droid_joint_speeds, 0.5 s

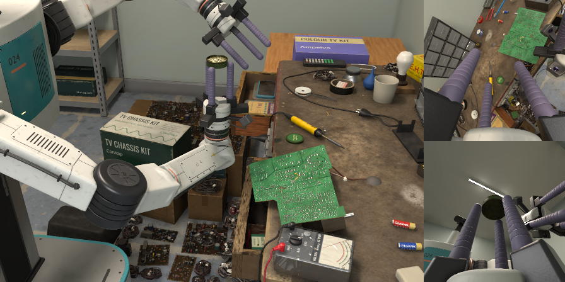R joints 64 6 85 73 115 -132 83, 554 98 304, 0 0 100, 96 27 0, 47. L joints 111 73 82 127 55 58 -6, 640 211 296, 74 -34 -58, -62 -67 -40, 73. Torso joints 604. Camera 709 -919 732, -14 84 -52, 99 16 0

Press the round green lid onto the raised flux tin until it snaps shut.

[-0.01, 0.00, 0.00, -0.01, 0.00, 0.00, 0.01, 0.68, -0.42, 0.05, -0.13, -0.11, -0.59, -0.28, 0.46, 0.37, 0.003]
